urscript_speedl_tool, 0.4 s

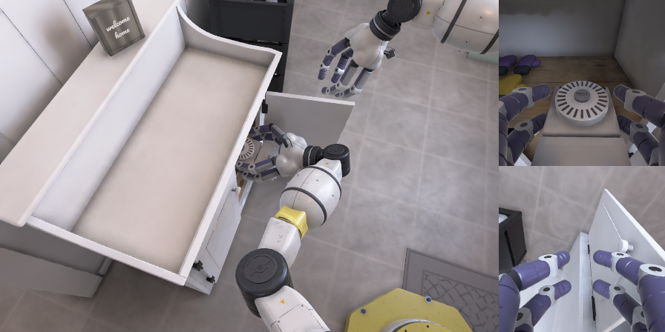R 287 869 767, -40 91 -3, 9 0 -100, 39, tips 29 -32 234, 29 32 234, -29 32 234, -29 -33 234. L -18 1018 576, -86 39 34, 37 1 93, 110, tips 29 68 234, 29 -67 234, -29 -74 234, -29 74 234. Camera 1432, -1 89 45, 100 1 0

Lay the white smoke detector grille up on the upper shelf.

speedl(in_tool([0.000, 0.000, 0.000, 0.00, 0.00, 0.00]), a=5) # right
rq_move(205) # right
set_thumb([0.000, 0.000, 0.000]) # right
set_index([0.000, 0.000, 0.000]) # right
set_middle([0.000, 0.000, 0.000]) # right
set_ring([0.000, 0.000, 0.000]) # right
speedl(in_tool([0.055, -0.001, 0.192, 0.00, 0.00, 0.00]), a=5) # left
rq_move(117) # left
set_thumb([0.000, 0.000, 0.000]) # left
set_index([0.000, 0.000, 0.000]) # left
set_middle([0.000, 0.000, 0.000]) # left
set_ring([0.000, 0.000, 0.000]) # left
